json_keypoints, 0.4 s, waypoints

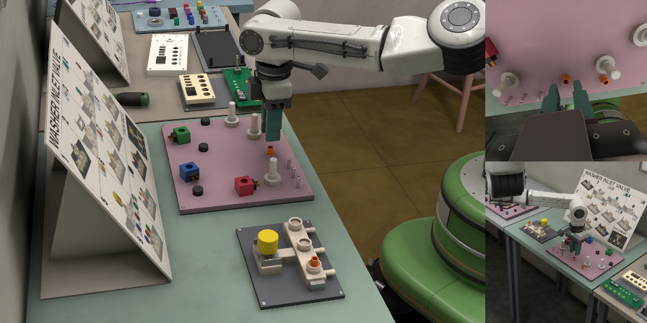R 700 -134 54, 0 0 -100, -42 -91 0, 23. Base. Camera 1449 757 744, -51 -66 -55, -80 60 2
{"arm": {"points": [700.2, -133.6, 174.2, 709.3, -113.8, 54.2, 691.1, -153.3, 54.2]}, "base": [0.0, 0.0, 0.000]}

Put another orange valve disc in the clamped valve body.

{"arm": {"points": [699.9, -132.7, 145.9, 708.9, -113.0, 25.9, 690.6, -152.5, 25.9]}, "base": [0.2, 0.0, 0.000]}
